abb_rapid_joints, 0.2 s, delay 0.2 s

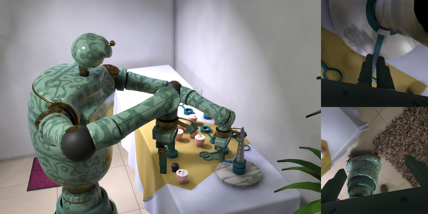R joints 123 49 -96 104 -114 120 -166, 480 -241 310, 0 -1 -100, 0 -100 1, 110. L joints 86 17 -86 51 110 -99 55, 633 167 66, 0 0 -100, -17 -99 0, 9. Torso joints 273. Base. Camera 692 -1130 928, -23 88 -43, 97 24 -2
T_ROB_R: MoveAbsJ [122.8,49.0,-96.1,104.1,-114.4,120.3,-165.7], vmax, fine, tool0;
T_ROB_R: g_MoveTo 110.0;
T_ROB_L: MoveAbsJ [86.5,17.1,-85.7,51.4,109.8,-98.5,55.0], vmax, fine, tool0;
T_ROB_L: g_MoveTo 9.2;
Set_torso [272.5];
Set_base [0.0,0.0,0.0];

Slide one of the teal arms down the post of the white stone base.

T_ROB_L: MoveAbsJ [86.0,16.8,-85.6,50.7,109.3,-98.0,54.4], vmax, fine, tool0;
T_ROB_L: g_MoveTo 0.3;
Set_base [0.0,-0.1,0.0];
